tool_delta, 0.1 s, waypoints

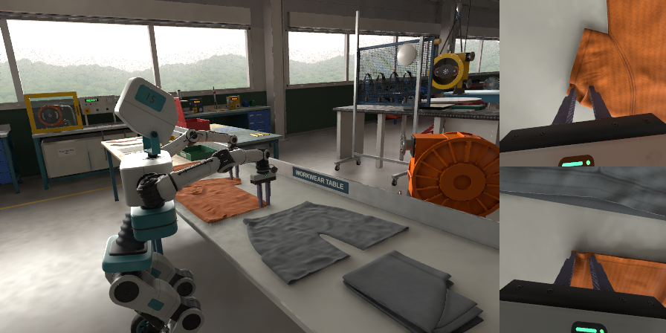R 43 603 1533, 0 100 0, -85 1 -53, 34. L -136 603 2030, 0 100 1, -85 1 -53, 34. Base. Camera 1417, -1 25 97, 100 5 0

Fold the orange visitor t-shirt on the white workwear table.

R499503504500500500495 L500504506499501500495 B499500500
